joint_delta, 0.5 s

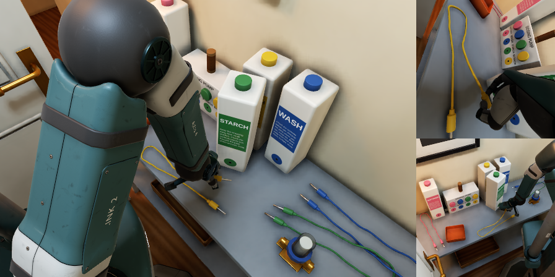R joints -44 32 139 -23 -39, 356 269 46, 28 -25 -92, 26 95 -18, 3, tips 18 33 106, 18 59 108, 7 45 62. Torso joints 705. Base. Camera 234 -94 760, 16 58 -80, 96 -27 -1

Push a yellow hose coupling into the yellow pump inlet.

R358544367642309497t502518489i504483489m500500500 B500500500
